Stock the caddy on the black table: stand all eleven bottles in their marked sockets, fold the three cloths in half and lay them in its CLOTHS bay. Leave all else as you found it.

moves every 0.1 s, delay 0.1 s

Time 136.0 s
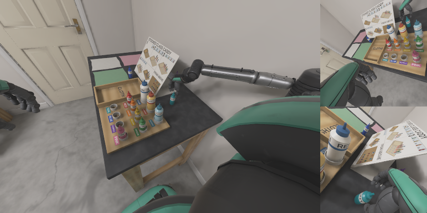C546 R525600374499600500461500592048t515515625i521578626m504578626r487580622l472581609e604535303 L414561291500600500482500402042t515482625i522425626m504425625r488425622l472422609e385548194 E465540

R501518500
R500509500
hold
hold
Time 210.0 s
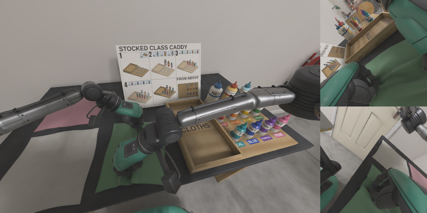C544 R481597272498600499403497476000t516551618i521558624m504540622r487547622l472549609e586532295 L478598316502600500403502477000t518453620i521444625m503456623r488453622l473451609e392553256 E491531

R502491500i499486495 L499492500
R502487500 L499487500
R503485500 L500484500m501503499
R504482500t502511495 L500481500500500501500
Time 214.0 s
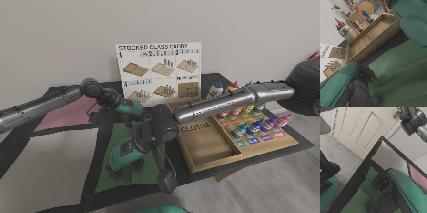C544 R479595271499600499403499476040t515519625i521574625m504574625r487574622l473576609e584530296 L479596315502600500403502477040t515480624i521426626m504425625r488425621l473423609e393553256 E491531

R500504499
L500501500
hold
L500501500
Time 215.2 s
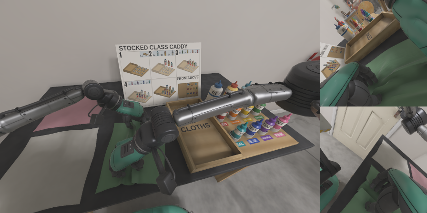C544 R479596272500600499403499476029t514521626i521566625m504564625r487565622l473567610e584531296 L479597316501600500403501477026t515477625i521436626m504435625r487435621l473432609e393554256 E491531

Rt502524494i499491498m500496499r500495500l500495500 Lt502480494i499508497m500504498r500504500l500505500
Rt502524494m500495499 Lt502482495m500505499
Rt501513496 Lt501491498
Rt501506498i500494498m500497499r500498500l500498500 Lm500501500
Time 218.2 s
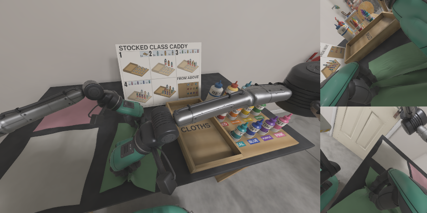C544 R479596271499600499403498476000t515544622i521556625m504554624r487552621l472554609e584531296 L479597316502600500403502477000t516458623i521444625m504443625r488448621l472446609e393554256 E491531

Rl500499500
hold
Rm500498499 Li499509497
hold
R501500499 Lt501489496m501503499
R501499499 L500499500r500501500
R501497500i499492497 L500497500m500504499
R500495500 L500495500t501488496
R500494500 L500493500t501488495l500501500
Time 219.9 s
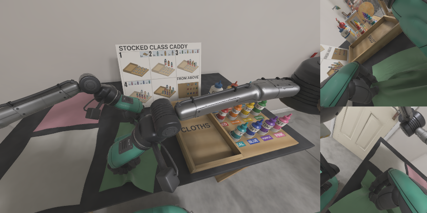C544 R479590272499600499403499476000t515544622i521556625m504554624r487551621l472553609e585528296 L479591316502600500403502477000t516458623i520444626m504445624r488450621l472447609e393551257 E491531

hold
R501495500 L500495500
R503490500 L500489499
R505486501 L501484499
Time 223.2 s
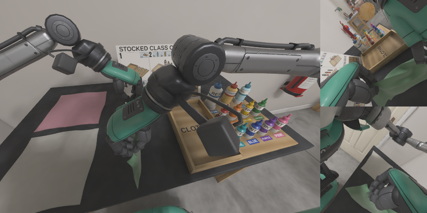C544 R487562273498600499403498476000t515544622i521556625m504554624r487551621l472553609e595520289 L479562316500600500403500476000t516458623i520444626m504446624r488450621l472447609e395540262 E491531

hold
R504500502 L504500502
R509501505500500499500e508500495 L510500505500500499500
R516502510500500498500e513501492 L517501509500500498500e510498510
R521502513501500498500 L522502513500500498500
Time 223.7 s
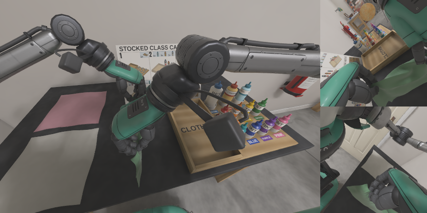C544 R490562275500600499403499476000t515544622i521556625m504554624r487551621l472553609e596519288 L482562317501600500403501476000t516458623i520444626m504446624r488450621l472447609e396540263 E491531

R526502515501500498500 L526503515501500498500
R529503516501500497500 L528504515501500497500
R530504516501500497500 L530505514501500497500
R530506514500499497500 L530507513501500497500
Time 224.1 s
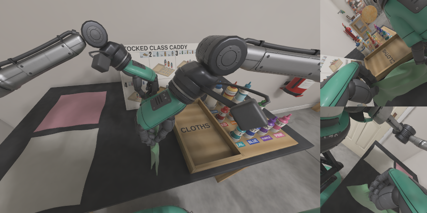C544 R501563282503600501403503477000t515544622i521556625m504554624r487551621l472553609e605523282 L493563324505600500403505476000t516458623i520444626m504446624r488450621l472447609e403540269 E491531

R530508511500499497500 L530508510501500497500
R530509510501500497500 L531509509501500497500
R531510508501500496500 L531511508502500497500e519503510
R531511507501500496500 L531512507502500497500e519503509
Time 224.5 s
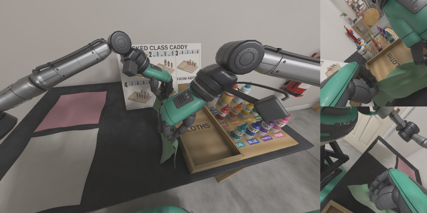C544 R514567287507600502403507476000t515544622i521556625m504554624r487551621l472553609e613527274 L507567328509600501403509477000t516458623i520444626m504446625r488450621l472447609e413542275 E491531

R531512507501500497500 L530512506501500497500e520505508
R530513507501500497500 L530513506501500497500e521507507
R530514507501500497500 L530514506501500497500e521508507
R530515507501500497500 L529515506501500497500e521508506
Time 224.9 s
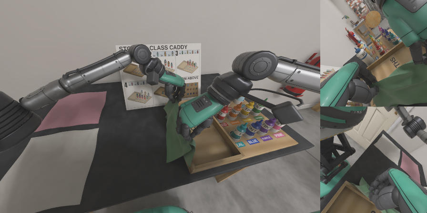C544 R527572291511599503404511476000t515544622i521556625m504554624r487551621l472553609e620530265 L520573332513599502404513477000t516458623i520444626m504446625r488450621l472447609e422544279 E491531

R529515507500500497500 L528515506501500497500
R526514506500500497500 L526514506501500497500
R520511504 L519511504501500498500
R513507503501500498500 L512506502
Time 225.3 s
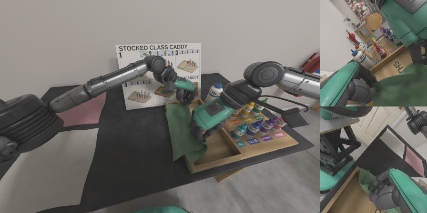C544 R539579294514599504404515476000t515544622i521556625m504554624r487551621l472553609e624533256 L532579334517599503404517477000t516458623i520444626m504446625r488450621l472447609e432547281 E491531

R506503501 L505502501
hold
L500500500
L500500500
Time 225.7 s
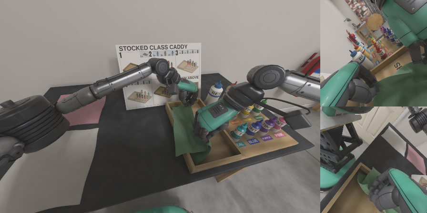C544 R542580294516599504404516477000t515544622i521556625m504554624r487551621l472553609e625533254 L534580335517598504404517477000t516458623i520444626m504446625r488450621l472447609e435548282 E491531

R500500500
hold
hold
hold
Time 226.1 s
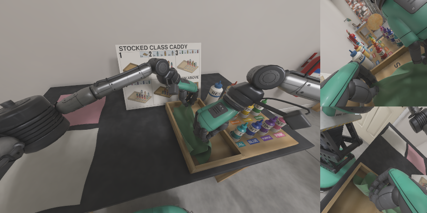C544 R542580294516599504404516477000t515544622i521556625m504554624r487551621l472553609e625533254 L534580335517598504404517477000t516458623i520444626m504446625r488450621l472447609e435548282 E491531

hold
hold
R504502501 L504502501
R510505502 L509505503
R515508504 L514508505500499499500
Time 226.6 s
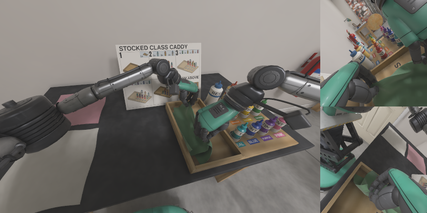C544 R543581295516599504404516477000t515544622i521556625m504554624r487551621l472553609e626533253 L535581335517598504404518477000t516458623i520444626m504446625r488450621l472447609e435548282 E491531

R517509504 L517509505
R518510504 L517510505
R518511504 L517511505
R517511504 L517511504e517496501
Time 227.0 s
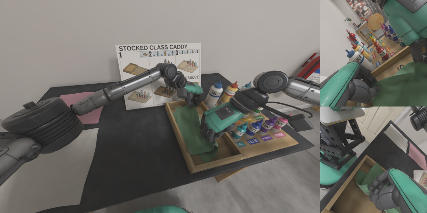C544 R550585297516599504404516477000t515544622i521556625m504554624r487551621l472553609e627534249 L542585338518598504405518476000t516458623i520444626m504446625r488450621l472447609e442550282 E491531

R516510504 L516510503e515491502
R512507503 L512506503e511492501
R508505501 L507504502e507496501
Le503498500
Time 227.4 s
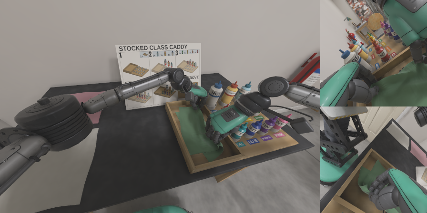C544 R556589299516599505404516477000t515544622i521556625m504554624r487551621l472553609e628535245 L548589339518598504405518476000t516458623i520444626m504446625r488450621l472447609e449548283 E491531

L500500500
L500499500
R500500500
hold
R500499500 L500499500
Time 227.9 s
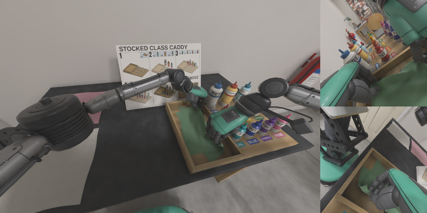C544 R557589299516599505404516477000t515544622i521556625m504554624r487551621l472553609e628535244 L548590339518598504405518476000t516458623i520444626m504446625r488450621l472447609e450548283 E491531

R498494499500499501500 L498494499
R495488498 L495488498500500501500e494488503
R492481498499500501500 L492480497e491481504
R490474497499500502500 L490474497500500502500e489480502
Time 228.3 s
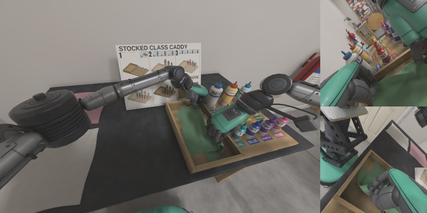C544 R556586298515599504404515476000t515544622i521556625m504554624r487551621l472553609e628535244 L547586339517598504404517476000t516458623i520444626m504446625r488450621l472447609e449545283 E491531

R486468497500500502500 L487468495499500502500e488480501
R483465495500500503500 L483465494499501503500e486480501
R480464495499500503500 L480464494499501503500e485480500
R479465494499500503500 L479466494499500503500e485481499
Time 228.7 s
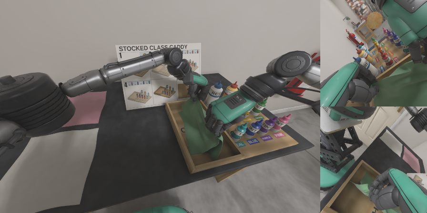C544 R549572296511599504404512476000t515544622i521556625m504554624r487551621l472553609e627533248 L541572337514599503404514477000t516458623i520444626m504446625r488450621l472447609e443536284 E491531

R477466495499500504500 L477467494499500504500e484481497
R475469493499500504500 L475469493499500504500e484483497
R472475493499500503500 L473474492499500503500e480486496
R469481492499500503500e492490520 L470481492499500503500
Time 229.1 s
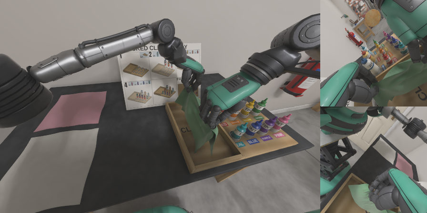C544 R539558294506600503403507476000t515544622i521556625m504554624r487551621l472553609e625531255 L530559334509600502403509476000t516458623i520444626m504446625r488450621l472447609e436529283 E491531

R465488491499500503500e491489521 L465489491499500503500
R462493489499500503500e488490521 L462493490499500503500e472503493
R461497488499500503500e486492523 L461497489499500503500e470507491
R461497489499501503500e484491523 L461497489499500503500e471502489
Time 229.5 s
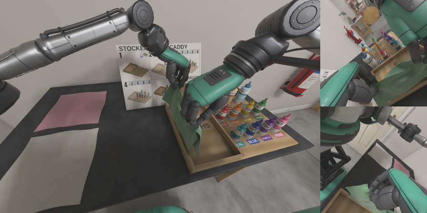C544 R524554289503600501403503475000t515544622i521556625m504554624r487551621l472553609e620526264 L515554330505600501403505476000t516458623i520444626m504446625r488450621l472447609e424526280 E491531

R461498489500501503500e482491524 L461498489499500503500e471501487
R461499488500500503500e480491524 L461500489499501502500e471502485
R461501488e477490525 L461502489499501502500
R461504488e473489525 L461504488499500501500
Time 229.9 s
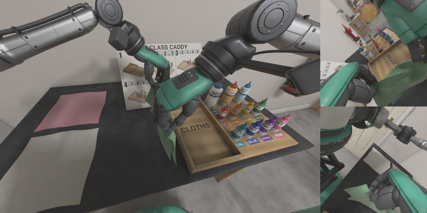C544 R507553284499600500403499476000t515544622i521556625m504554624r487551621l472553609e612522275 L498554325501600501403501477000t516458623i520444626m504446625r488450621l472447609e410528274 E491531

R461506488e471488524 L461506488
R461506488 L461506488
R461506487 L462507488
R463509488 L464510488
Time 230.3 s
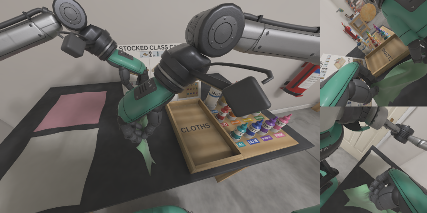C544 R490556278499600499403499476000t515544622i521556625m504554624r487551621l472553609e599517285 L481557320501600500403501476000t516458623i520444626m504446625r488450621l472447609e398531265 E491531

R471516490 L472516490
R482524492e483499508 L483524493
R497530496 L498530498
R510533500 L511532501e502509502
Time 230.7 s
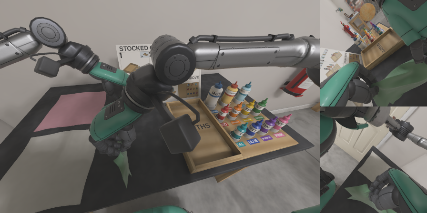C544 R479564274499600499403499475000t515544622i521556625m504554624r487551621l472553609e587515292 L471565316501600500403501476000t516458623i520444626m504446625r488450621l472447609e390535256 E491531

R522532503 L522532504e508508510
R528530505499500500500 L528530506
R530529507 L529528507
R530528507e529516483 L529526507
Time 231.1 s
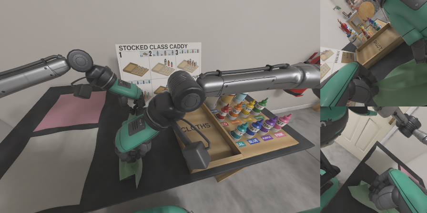C544 R488577275498600498403498476000t515544622i521556625m504554624r487551621l472553609e594521290 L480578317501600499403500477000t516458623i520444626m504446625r488450621l472447609e392539259 E491531

R530528506e527514481 L530527506
R530527506 L530526506
R527524505 L526523505
R522519505 L520518505
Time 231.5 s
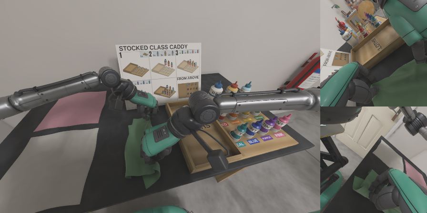C544 R501589278498600498403498476000t515544622i521556625m504554624r487551621l472553609e606529282 L493590320501600499403500477000t516458623i520444626m504446625r488450621l472447609e401544267 E491531

R514513503 L513512503
R508508502 L508507502
R504503501 L504503500
hold
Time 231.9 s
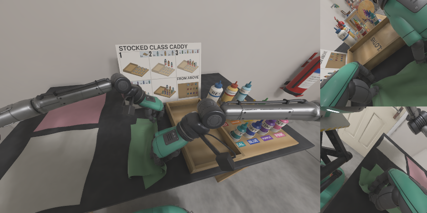C544 R506594280498600498403498476000t515544622i521556625m504554624r487551621l472553609e612533276 L498595322501600500403501477000t516458623i520444626m504446625r488450621l472447609e406547270 E491531

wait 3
Li500510496
Rt501502499i499498499m500503500r500505501l499506500 Lt500496498i500503498m500497500r499494501l499494501
Rt500488501i500509500m500512501r500511501l499513501 Lt499512501i501490500m500488501r500487501l499486501
Rt500477502i500515500m500514500r500521500l499519500 Lt499524502i500481500m500484501r500476500l500478500
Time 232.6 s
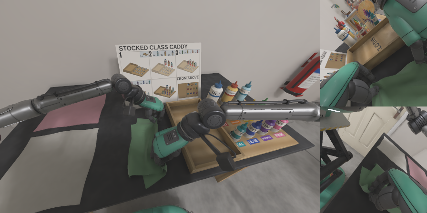C544 R507594280498600498403498476000t515543622i521557625m504556624r487554622l471556610e612533276 L498595322501600500403501477000t516458622i521443625m504444625r487446622l471444610e406547270 E491531

Rt500478502i500516501m500513501l501513500 Lt499524502i500481500l501485500
Rm500510501r500511499l501508499 Li500489500m500489500l501491499
Rl501506499 Lr500495500l501494499
hold
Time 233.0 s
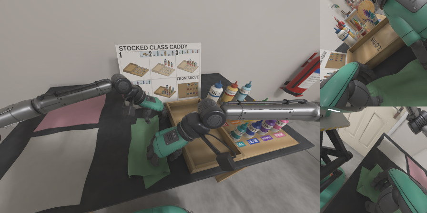C544 R507594280498600498403498476037t515521624i521573626m504572625r487573621l472573609e612533276 L498595322501600500403501477042t515482624i521424625m504426625r487425622l472425610e406547270 E491531

hold
hold
L500499500
R500498500 L500498500
R500495500 L500495500
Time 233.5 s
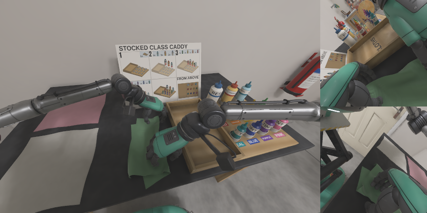C544 R507594280498600498403498476039t515519624i521573626m504574625r487574621l472577609e612533276 L498595322501600500403501477045t515483624i521424626m504424625r487423622l473421609e406547270 E491531

R497492499 L499492500500501500500
R493489498 L497489501500502500500
R485487496501501500500 L493487502500504500500
R477487494e481488518 L489487504500506500500
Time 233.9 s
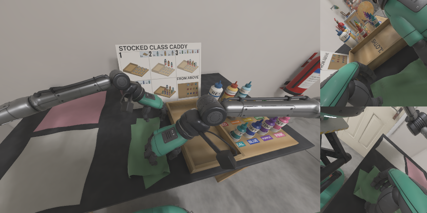C544 R505591279499600499403498476039t515519624i521573626m504574625r487574621l472577609e611532277 L497591322501600500402501479045t515483624i521424626m504424625r487423622l473421609e406546270 E491531

R469489491500501500500e473486524 L485489505500508501500
R464492490500502500500 L482492505500509501500
R463496490 L482497506499509500500
R465500491501501500500 L484501506499509500500
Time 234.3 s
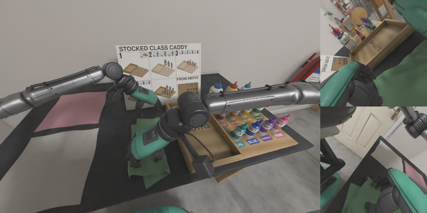C544 R491587275499600499402499478039t515519624i521573626m504574625r487574621l472577609e600527287 L491587324500600500400500491045t515483624i521424626m504424625r487423622l473421609e405545270 E491531

R472505492501501500500 L487505504500507501500
R479507494e476498512 L490507503500505501500
R487508496500501501500e485499507 L494508502500503500500e499500500
R494507498 L498508501500502500500
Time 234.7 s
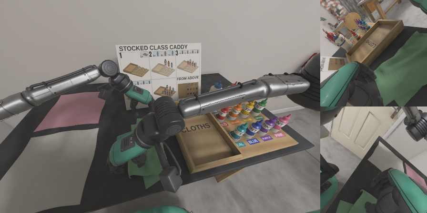C544 R480589272500600499402499479039t515519624i521573626m504574625r487574621l472577609e586525295 L485590326500600499400500500045t515483624i521424626m504424625r487423622l473421609e405546269 E491531

hold
R500501500
hold
hold
R501504499 L499504500500500499500
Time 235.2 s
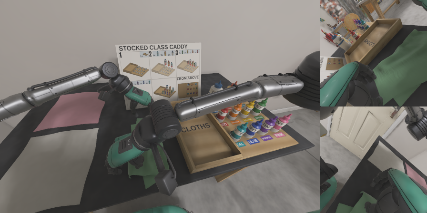C544 R479591272499600499402499480039t515519624i521573626m504574625r487574621l472577609e584525296 L485591326500600499400500501045t515483624i521424626m504424625r487423622l473421609e404546269 E491531

R501508499 L499508501500500498500
R501510499500500499500 L499510501500500497500
R501509499 L499510500500500497500
R501508499 L499508500
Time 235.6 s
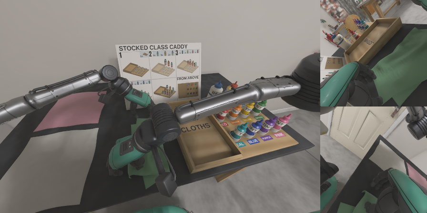C544 R479593272499600499402499480039t515519624i521573626m504574625r487574621l472577609e584527296 L485594327502600499400502501045t515483624i521424626m504424625r487423622l473421609e404548269 E491531

R500506500 L500506500
R500505500 L501505500
R500503500
L500501500
